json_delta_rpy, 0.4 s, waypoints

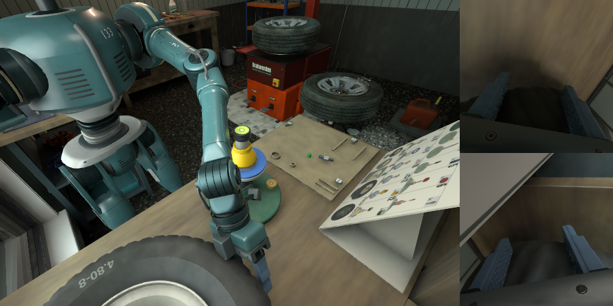R 576 -539 64, 44 18 -88, -90 16 -42, 62. L 639 -121 71, 45 -24 -86, 86 -14 49, 64. Base. Camera 713 -259 526, -45 60 -66, 83 56 -6

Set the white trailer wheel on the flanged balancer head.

{"right": {"position": {"x": 5.2, "y": 19.9, "z": 65.1}, "rotation": {"roll": 1.8, "pitch": -1.6, "yaw": 1.8}}, "left": {"position": {"x": -7.9, "y": -15.7, "z": 65.0}, "rotation": {"roll": -2.7, "pitch": 0.4, "yaw": 0.7}, "grip": 0.57}}
